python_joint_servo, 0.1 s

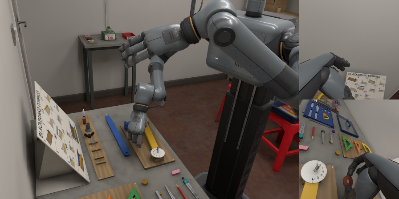R joints 11 48 -45 114 28 -50 21, 493 -139 81, 0 -1 -100, 82 57 0, 10, tips 17 27 108, 25 63 108, 6 44 65, -13 42 58. L joints 62 46 -24 86 -97 67 -129, 612 0 558, -11 -76 -64, -99 12 2, 96, tips 17 13 122, 29 -106 124, 6 -107 125, -18 -107 121. Torso joints 754. Camera 1057 527 791, -59 -64 -49, -76 65 6
right.servo_j([0.184, 0.846, -0.786, 1.997, 0.486, -0.866, 0.367])
right.gripper.move(0.010)
right.move_thumb(0.017, 0.027, 0.108)
right.move_index(0.025, 0.063, 0.108)
right.move_middle(0.006, 0.044, 0.065)
right.move_ring(-0.013, 0.042, 0.058)
left.servo_j([1.090, 0.796, -0.414, 1.502, -1.689, 1.174, -2.247])
left.gripper.move(0.096)
left.move_thumb(0.017, 0.013, 0.122)
left.move_index(0.029, -0.106, 0.124)
left.move_middle(0.006, -0.107, 0.125)
left.move_ring(-0.018, -0.107, 0.121)
torso.move(0.754)

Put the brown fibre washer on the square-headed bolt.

right.servo_j([0.131, 0.769, -0.831, 2.088, 0.314, -0.966, 0.471])
right.gripper.move(0.000)
right.move_thumb(0.018, 0.030, 0.106)
right.move_index(0.025, 0.059, 0.107)
left.servo_j([1.091, 0.795, -0.414, 1.501, -1.690, 1.174, -2.246])
